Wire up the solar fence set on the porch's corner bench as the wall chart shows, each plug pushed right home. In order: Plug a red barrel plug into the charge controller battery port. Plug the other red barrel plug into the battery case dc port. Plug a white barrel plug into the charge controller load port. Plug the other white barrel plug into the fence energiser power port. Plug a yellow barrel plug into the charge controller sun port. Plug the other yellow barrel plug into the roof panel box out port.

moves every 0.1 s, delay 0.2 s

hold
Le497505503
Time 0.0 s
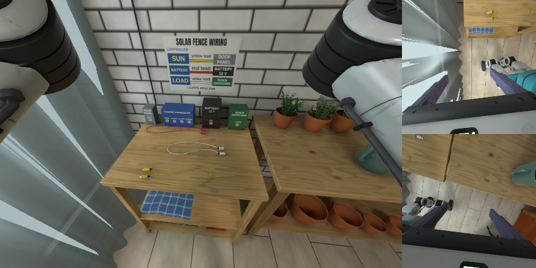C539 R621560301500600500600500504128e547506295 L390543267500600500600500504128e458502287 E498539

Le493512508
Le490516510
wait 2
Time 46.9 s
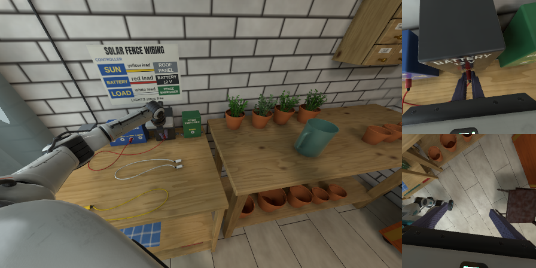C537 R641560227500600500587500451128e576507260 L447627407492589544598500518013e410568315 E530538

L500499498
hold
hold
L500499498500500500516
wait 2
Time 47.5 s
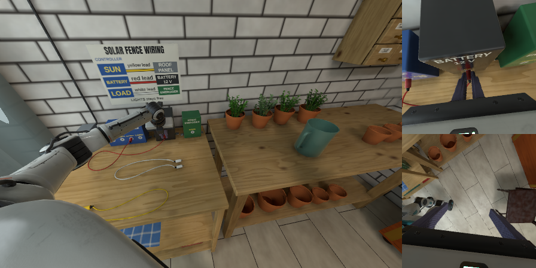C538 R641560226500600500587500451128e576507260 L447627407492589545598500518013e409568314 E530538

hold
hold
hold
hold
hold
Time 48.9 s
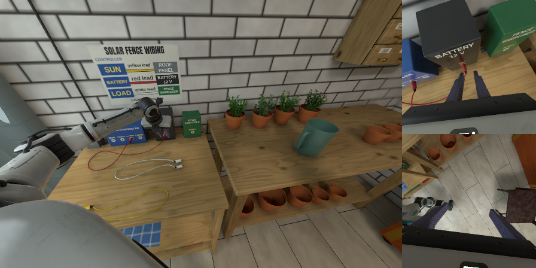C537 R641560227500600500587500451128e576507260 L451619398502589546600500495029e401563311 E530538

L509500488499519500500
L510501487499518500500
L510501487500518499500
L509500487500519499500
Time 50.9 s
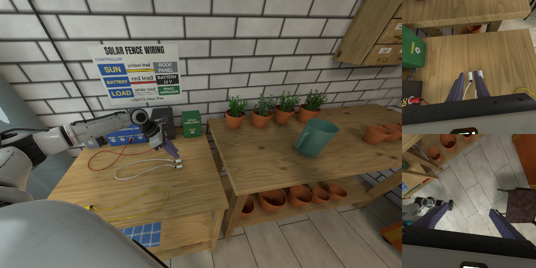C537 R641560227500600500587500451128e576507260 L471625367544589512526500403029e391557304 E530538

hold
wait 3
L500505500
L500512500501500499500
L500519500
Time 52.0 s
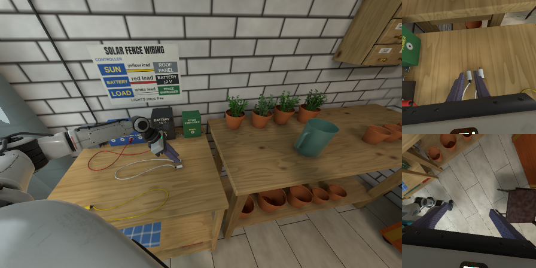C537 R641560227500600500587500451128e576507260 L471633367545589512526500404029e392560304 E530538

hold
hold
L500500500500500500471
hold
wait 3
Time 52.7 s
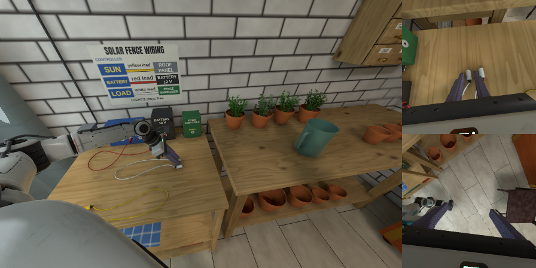C537 R641560227500600500587500451128e576507260 L471636367545588512526500404029e392561303 E530538

hold
hold
hold
L497493501
L494485502
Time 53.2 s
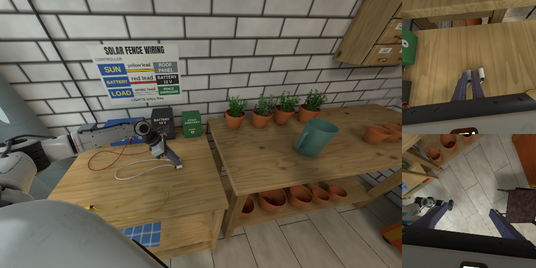C537 R641560227500600500587500451128e576507260 L471636367545588512526500404013e392561304 E530538

L488475503500499500500
L482468504500497500500
L478472505500491500500
L476482506500486500500
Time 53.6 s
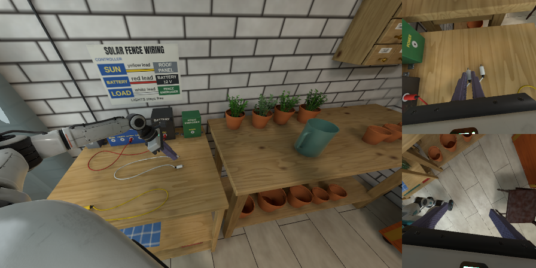C538 R641560227500600500587500451128e576507260 L467628368545588513528500404013e390558303 E530538

L477492507500483500500
L478497507499482500500
L478500507500481500500
L478500506500481500500
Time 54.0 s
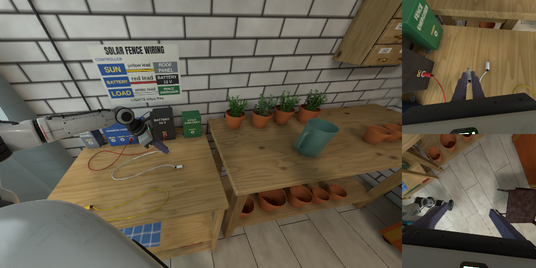C537 R641560227500600500587500451128e576507260 L457621371540589523549500413013e384547298 E530538

L478500506500482500500
L478500506500482500500
L477500506500481500500
L477500506500481500500
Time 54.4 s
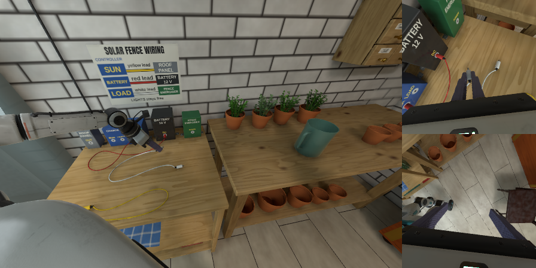C537 R641560227500600500587500451128e576507260 L447621374532588533572500430013e382539295 E530538

L478499506500482500500
L478500506500482500500
L478500505500481500500
L477500505500481501500
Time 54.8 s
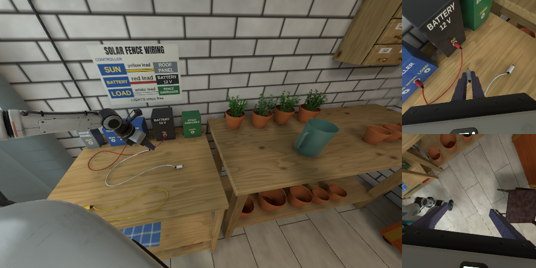C537 R641560227500600500587500451128e576507260 L437621377522588541589500453013e380534293 E530538

L477500505500481501500
L477500505500481500500
L477500504500482500500
L477500505500482500500
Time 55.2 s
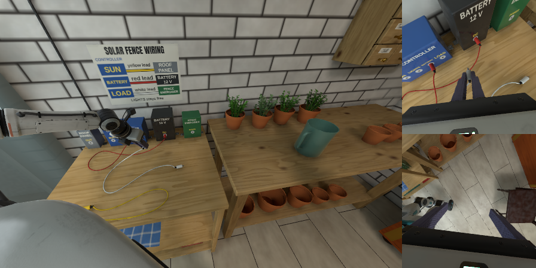C537 R641560227500600500587500451128e576507260 L427621379508588546598500481013e380532292 E530538

L477502509500482500500
L479504514500483500500
L483509522500488500500
L488512527500494500500
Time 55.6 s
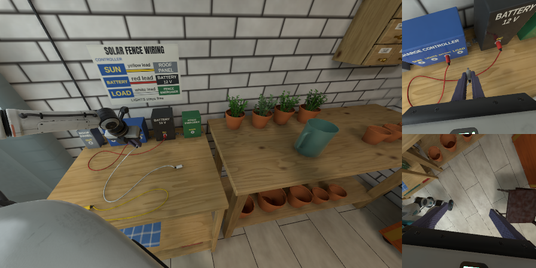C537 R641560227500600500587500451128e576507260 L416621382496589546600500509013e380533292 E530538

L493511523
L497508516
L499504508
hold
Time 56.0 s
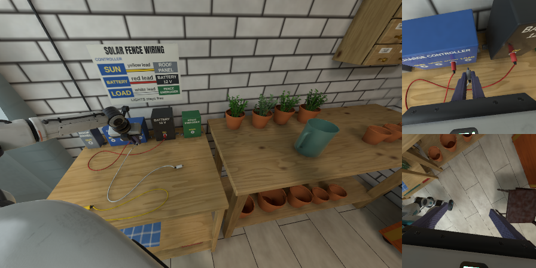C538 R641560227500600500587500451128e576507260 L411626392492589545598500518013e383545297 E530538

hold
hold
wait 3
L501499495499500500500
L502499488497500500500
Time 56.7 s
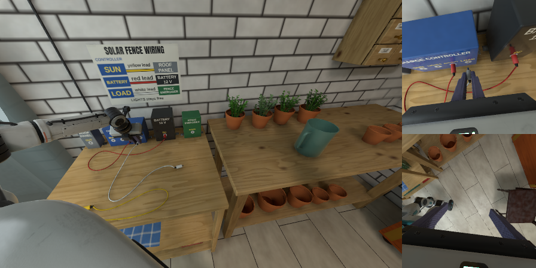C537 R641560227500600500587500451128e576507260 L411627393492589546598500517013e384547298 E530538

L504498478494500499500
L505497469491500498500
L506497463489500498500
L507498462489500498500
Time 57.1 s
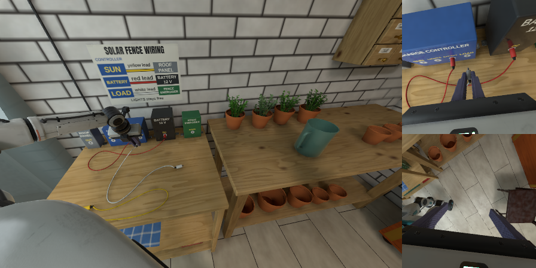C538 R641560227500600500587500451128e576507260 L413626386493591540598500518013e383544297 E530538

L506502468491500498500
L505507477493500499500
L503513486
L501517493498500499500
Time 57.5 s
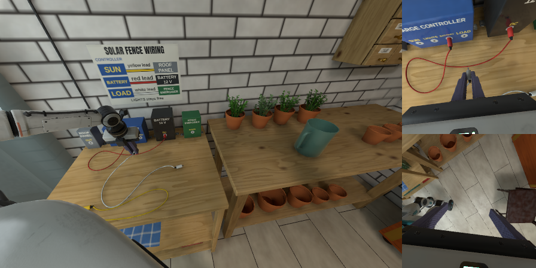C537 R641560227500600500587500451128e576507260 L415626371495596527598500518013e381536294 E530538

L500516498
L500513500500500500518
L501508500
hold
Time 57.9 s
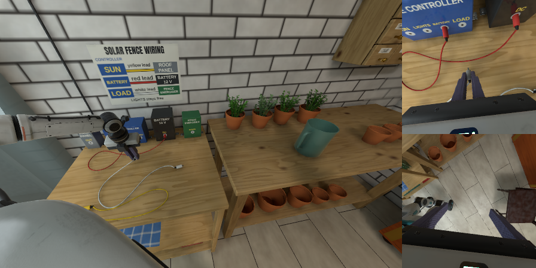C537 R641560227500600500587500451128e576507260 L416633368496597524598500518013e381537294 E530538

hold
hold
hold
L500494499
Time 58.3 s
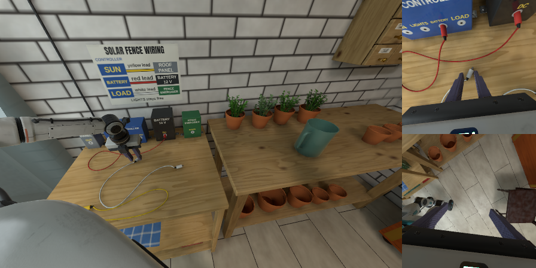C537 R641560227500600500587500451128e576507260 L416634369496597524598500518031e381538294 E530538

L500487498
L500480498504500501500
L500478500509500502500
L498486503512500502500
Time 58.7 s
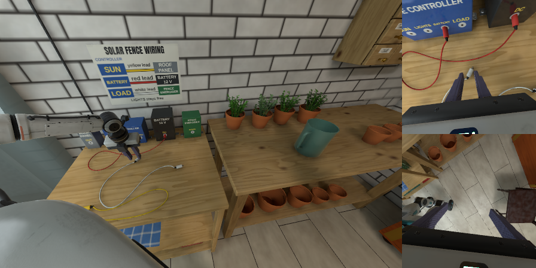C537 R641560227500600500587500451128e576507260 L416630368495597525598500518031e381536294 E530538

L498495506512500502500
L499499506510500501500
L500500504507500501500
hold
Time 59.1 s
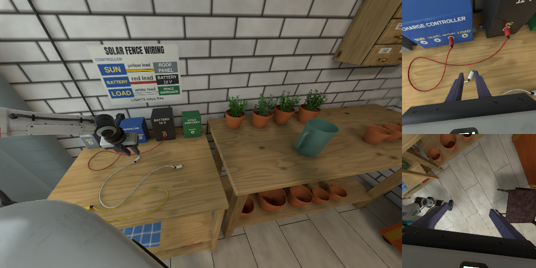C537 R641560227500600500587500451128e576507260 L416625370492591542598500518031e380527290 E530538

hold
hold
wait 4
L500501500500502500500
L501501500500504499500
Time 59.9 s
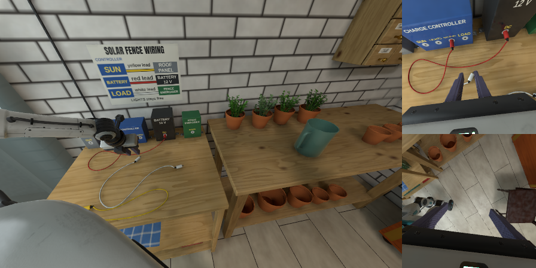C537 R641560227500600500587500451128e576507260 L416625370492589545598500518031e380526290 E530538

L500503500500507499500
L500504500500511500500
L501505500500514500500
L501506499500516500500
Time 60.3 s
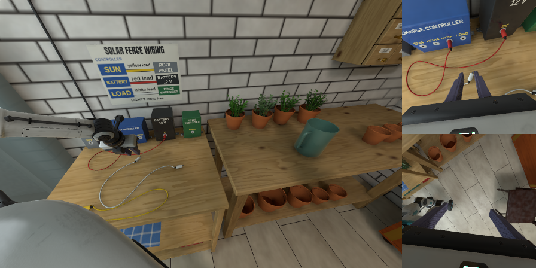C537 R641560227500600500587500451128e576507260 L416626370495589546599499511031e380525289 E530538

L501506499500517500500
L501505499500517500500
L501506498500516500500
L501506499500515500500
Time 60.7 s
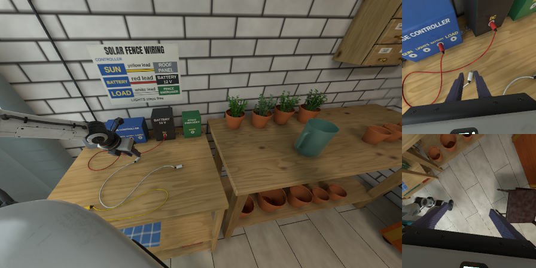C537 R641560227500600500587500451128e576507260 L416628370506589546599500487031e380522289 E530538

L501509499500512500500
L500513500500509500500
L500514500
L500512499
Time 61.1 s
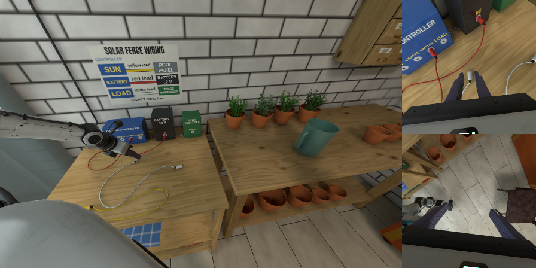C537 R641560227500600500587500451128e576507260 L417631370516589543594499466031e381522289 E530538

L500507499
hold
hold
L500500500500500500469
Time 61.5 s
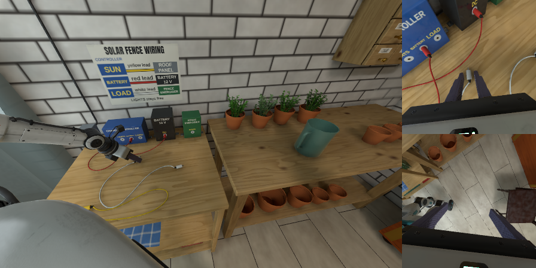C537 R641560227500600500587500451128e576507260 L417636369518589542593499462031e380525291 E530538

hold
hold
hold
hold
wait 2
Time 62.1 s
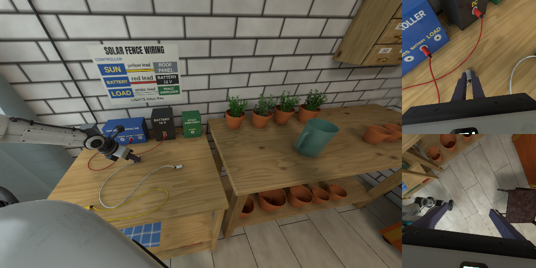C537 R641560227500600500587500451128e576507260 L417636369518589542593499462014e380525291 E530538

hold
L500495501
L500488502501500501500
L500478504501499501500
L499472506500496500500
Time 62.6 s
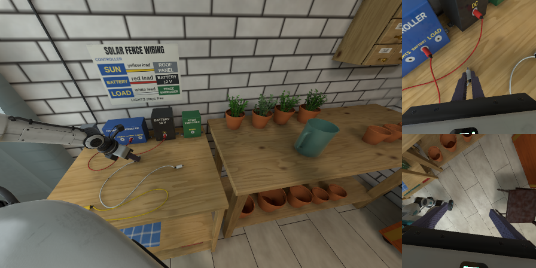C538 R641560227500600500587500451128e576507260 L417635370518589543593500462013e381525290 E530538

L498477509499491500500
L498486511499486500500
L497495513500484500500
L497500513501484500500
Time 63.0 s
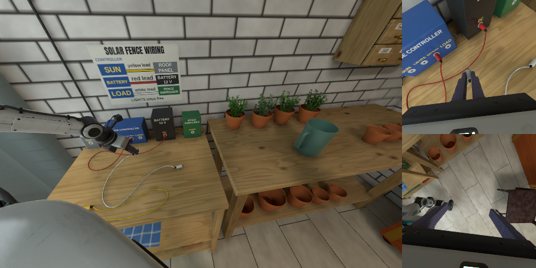C537 R641560227500600500587500451128e576507260 L416624373513589544596500472013e381520289 E530538

L497501512501484500500
L496501512501484500500
L496502515501484500500
L495503519500485500500
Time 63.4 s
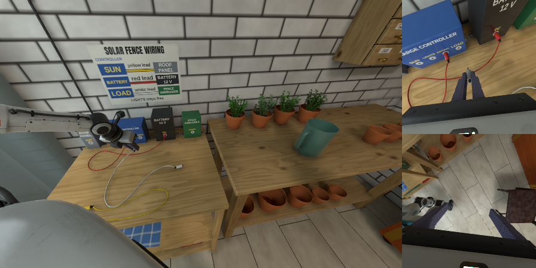C537 R641560227500600500587500451128e576507260 L415624378501589546600500497013e381525291 E530538

L495504525500489500500
L495505527500493500500
L496505521
L497503514
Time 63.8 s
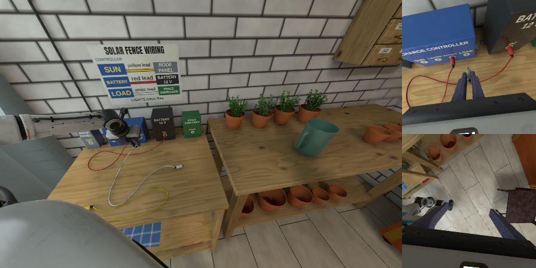C537 R641560227500600500587500451128e576507260 L412626388493589545599500516013e382539295 E530538

L499500507
hold
L500500500
hold
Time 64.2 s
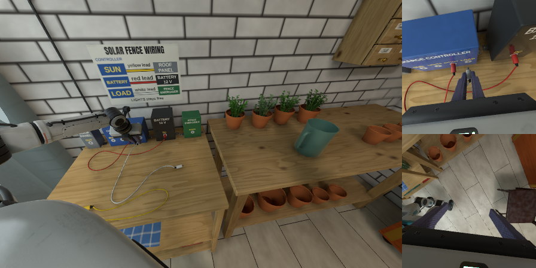C537 R641560227500600500587500451128e576507260 L411627393492589546598500518013e384548297 E530538

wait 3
L501500495499500500500
L502499488497500499500
L504498478494500499500
L506497469492500499500
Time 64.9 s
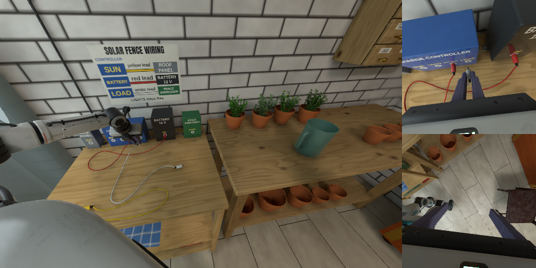C538 R641560227500600500587500451128e576507260 L411627392492589545598500518013e384547297 E530538

L507497463490500498500
L507498462489500498500
L506502469491500498500
L505507477493500498500
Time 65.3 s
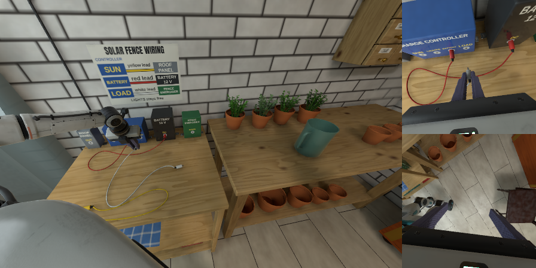C537 R641560227500600500587500451128e576507260 L414626380493593535598500518013e382538295 E530538

L503513487496500499500
L501517494498500500500
L500516498
L500513500500500500518
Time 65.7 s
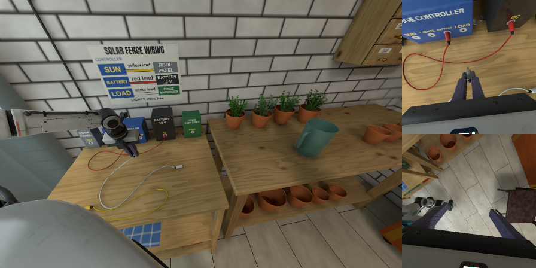C537 R641560227500600500587500451128e576507260 L416628369495597525598500518013e381534294 E530538

L500507500
L500502500
hold
hold
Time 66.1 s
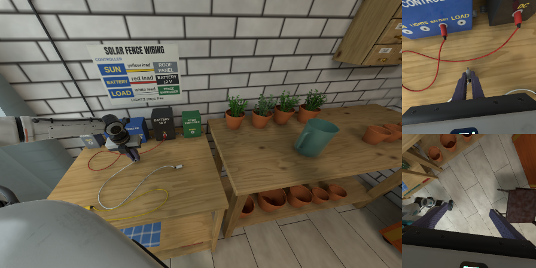C537 R641560227500600500587500451128e576507260 L416634368496597525598500518013e381538295 E530538

hold
hold
hold
L500494498
L500487497
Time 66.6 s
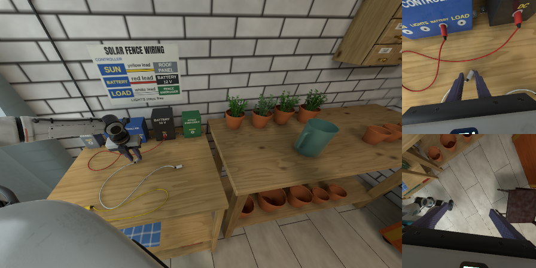C537 R641560227500600500587500451128e576507260 L416634368495597525598500518031e381538295 E530538

L501480498504500501500
L500478500508500501500
L499485504511500502500
L499494507513500502500
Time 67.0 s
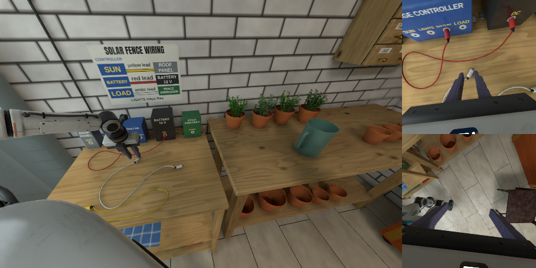C538 R641560227500600500587500451128e576507260 L416627368494596529598500518031e381532293 E530538

L499500505510500501500
L499500503506500501500
L500500502
L500500501501500500500
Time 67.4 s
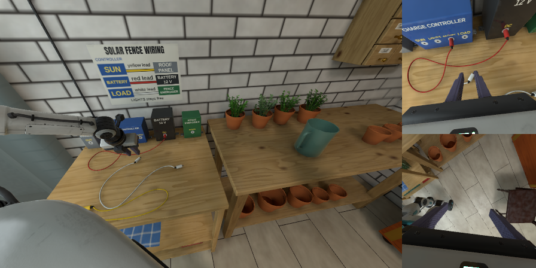C537 R641560227500600500587500451128e576507260 L416625370492590544598500518031e381524291 E530538

hold
hold
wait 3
L500500500500502500500
L500500500500504500500
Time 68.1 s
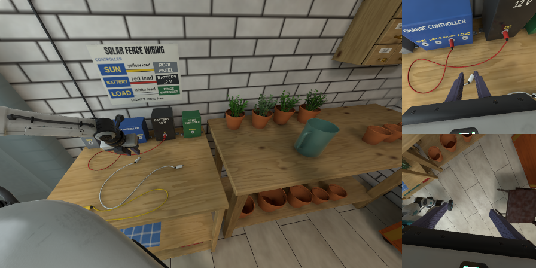C537 R641560227500600500587500451128e576507260 L416625370492589545598500518031e381524291 E530538

L500500499500507500500
L501500499500511500500e499494496
L501501499500514500500
L501500499500516500500
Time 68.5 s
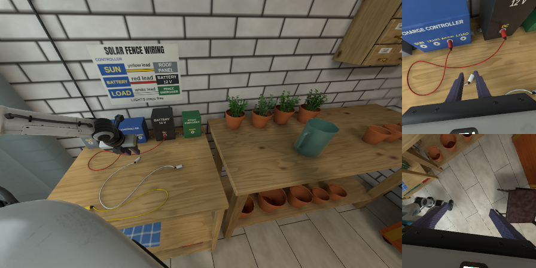C537 R641560227500600500587500451128e576507260 L416625370495589546599500512031e381522290 E530538

L501500498499516500500
L502500498500516500500
L501500498500516500500
L500500498500516500500
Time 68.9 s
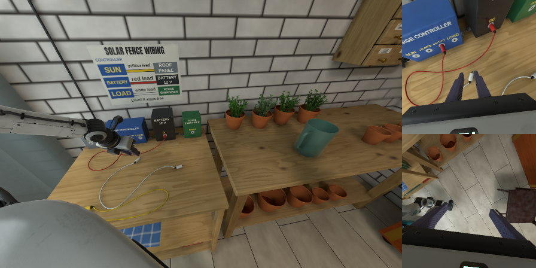C537 R641561227500600500587500451128e576507260 L416625369505589545599500488031e381519289 E530538

L501499499500515500500
L501500499500513500500
L502500499500509500500
L501500499500505500500
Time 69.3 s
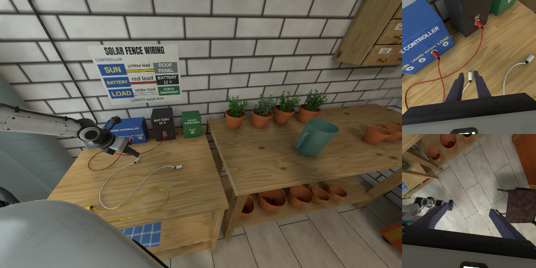C537 R641561227500600500587500451128e576507260 L417625369516589543594500465031e382516288 E530538

hold
L500501499500501500500
hold
L500500500
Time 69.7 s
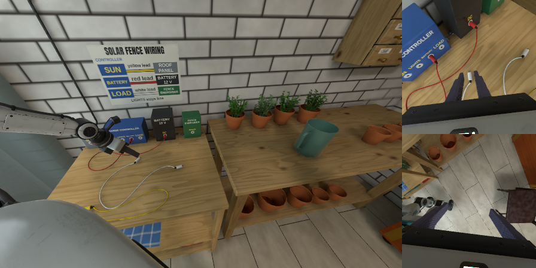C537 R641561227500600500587500451128e576507260 L417625368520589542590500457031e381517287 E530538

hold
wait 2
L500506500
L500512500
L500518501
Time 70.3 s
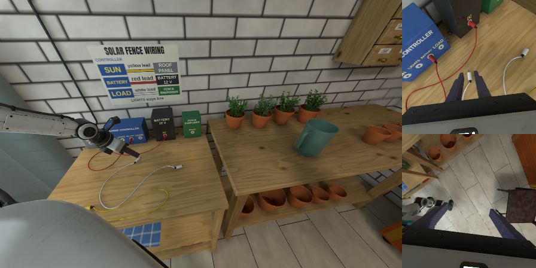C537 R641561227500600500587500451128e576507260 L417625368520589541590500456031e381517287 E530538

L499521501500500501500
L499519500
L500514500
L500507500
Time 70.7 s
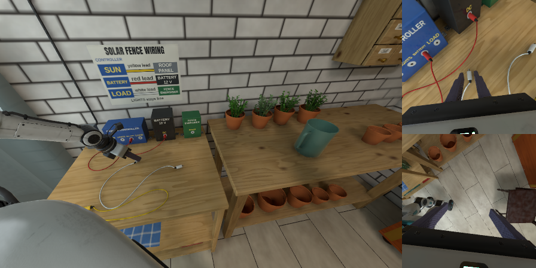C537 R641561227500600500587500451128e576507260 L417634368520589541590500456031e381522290 E530538

hold
hold
L500500500500500500469
hold
hold
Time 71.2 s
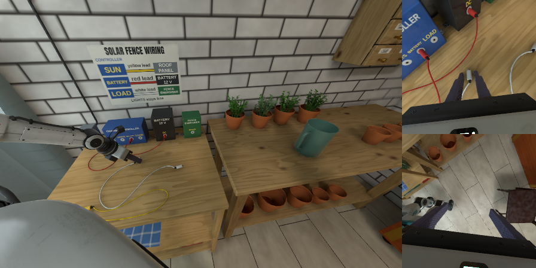C537 R641561227500600500587500451128e576507260 L417636369520589541590500456031e381525291 E530538

hold
hold
hold
hold
hold
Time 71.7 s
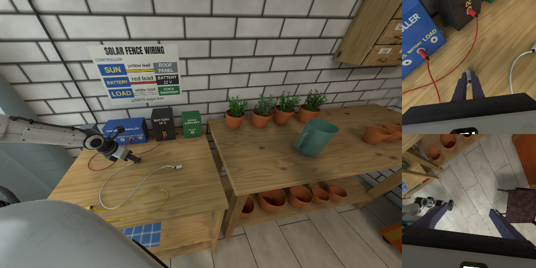C537 R641561227500600500587500451128e576507260 L417636369520589541590500456013e381525291 E530538

L500494500
L499487501
L499476504500498500500
L499470508500495499500
L498477511500490500500
